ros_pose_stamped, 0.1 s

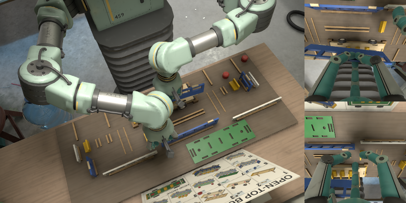R 546 -81 150, 0 0 -100, -50 -86 0, 26, tips 0 -21 146, 18 11 146, -18 11 147. L 424 4 172, -2 -1 -100, 52 -85 0, 2, tips 0 7 146, 6 -3 146, -11 -7 147. Base. Camera 781 -131 914, -44 9 -89, 38 92 -9
right_pose: {position: {x: 0.5456, y: -0.0808, z: 0.1498}, orientation: {x: 0.966, y: -0.260, z: 0.002, w: 0.001}}
right_gripper: {position: 0.0256}
right_thumb: {thumb_x: 0.0000, thumb_y: -0.0205, thumb_z: 0.1463}
right_index: {index_x: 0.0178, index_y: 0.0105, index_z: 0.1462}
right_middle: {middle_x: -0.0184, middle_y: 0.0108, middle_z: 0.1465}
left_pose: {position: {x: 0.4235, y: 0.0042, z: 0.1724}, orientation: {x: 0.962, y: 0.272, z: -0.009, w: 0.002}}
left_gripper: {position: 0.0016}
left_thumb: {thumb_x: 0.0000, thumb_y: 0.0067, thumb_z: 0.1462}
left_index: {index_x: 0.0064, index_y: -0.0028, index_z: 0.1459}
left_middle: {middle_x: -0.0108, middle_y: -0.0067, middle_z: 0.1466}
base: {forward: 0.0000, left: 0.0000, turn_left: 0.000}

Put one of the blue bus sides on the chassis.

right_pose: {position: {x: 0.5458, y: -0.0807, z: 0.1497}, orientation: {x: 0.966, y: -0.260, z: 0.002, w: 0.001}}
right_gripper: {position: 0.0258}
right_thumb: {thumb_x: 0.0000, thumb_y: -0.0207, thumb_z: 0.1464}
right_index: {index_x: 0.0187, index_y: 0.0105, index_z: 0.1459}
right_middle: {middle_x: -0.0183, middle_y: 0.0108, middle_z: 0.1461}
left_pose: {position: {x: 0.3780, y: -0.0154, z: 0.2131}, orientation: {x: 0.954, y: 0.299, z: -0.022, w: 0.002}}
left_gripper: {position: 0.0000}
left_thumb: {thumb_x: 0.0000, thumb_y: -0.0050, thumb_z: 0.1400}
left_index: {index_x: -0.0088, index_y: 0.0055, index_z: 0.1352}
left_middle: {middle_x: 0.0068, middle_y: 0.0042, middle_z: 0.1355}
